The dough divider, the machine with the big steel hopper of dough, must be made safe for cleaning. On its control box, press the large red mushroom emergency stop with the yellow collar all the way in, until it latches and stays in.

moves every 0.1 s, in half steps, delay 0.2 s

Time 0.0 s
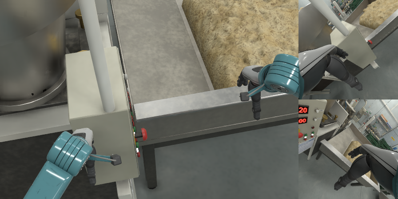C550 R559706419500600500481500598096t515488623i521606624m504606625e626688373 L456713378500600500519500402096t515512623i521394624m504394625e424704305

hold
Rt507504501i500503499m500501500
Rt537527501i501509496m500509499
Rt558557487i503525486m500522495
Rt549581466i505530479m500538482
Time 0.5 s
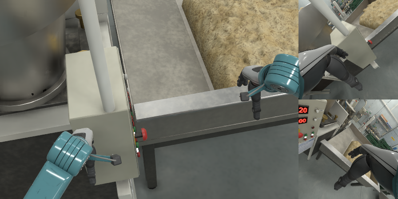C550 R559706419500600500481500598096t520491624i521607624m504607625e626688373 L456713378500600500519500402096t515512623i521394624m504394625e424704305

Rt509587453i504527478m500535479
Rt486561464i503516485m500519487
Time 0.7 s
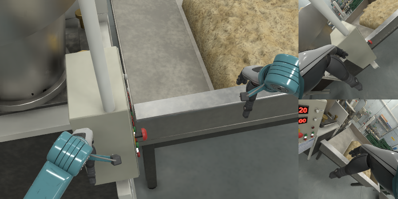C550 R559706419500600500481500598082t565526619i523622617m504623622e626688373 L456713378500600500519500402096t515512623i521394624m504394625e424704305

Rt481533479i501506494m500507494
Rt490510493i499500500m500499501
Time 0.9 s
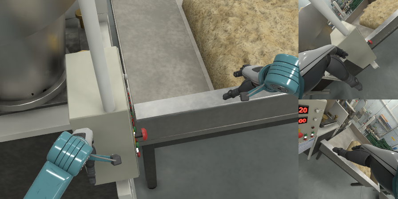C550 R559706419500600500481500598054t578570595i525634607m504644610e626688373 L456713378500600500519500402096t515512623i521394624m504394625e424704305

Rt495495505i493474520m500478513
Rt493479513i491441528m500425515
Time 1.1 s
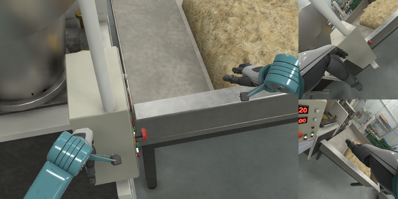C550 R559706419500600500481500598032t563599576i526641600m504650605e626688373 L456713378500600500519500402096t515512623i521394624m504394625e424704305

Rt483465512i493421520m502401479
Rt470456502i497438506m502426457
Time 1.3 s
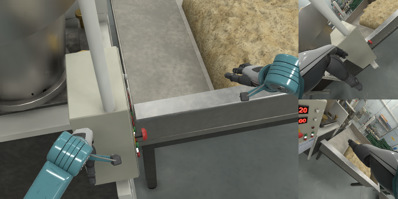C550 R559706419500600500481500598018t558598579i522626613m504635616e626688373 L456713378500600500519500402096t515512623i521394624m504394625e424704305

Rt472465494m502469461
Rt482477495
